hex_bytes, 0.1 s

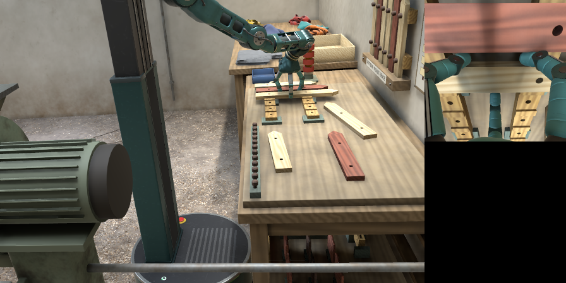R 297 578 1732, 2 100 0, 81 -1 -58, 77, tips 0 -47 152, 41 23 152, -40 23 152. Base. Camera 1401, -4 42 91, 100 9 0

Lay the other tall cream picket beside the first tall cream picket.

7FF8017D88008008007B5800800800800800800800800800800800800
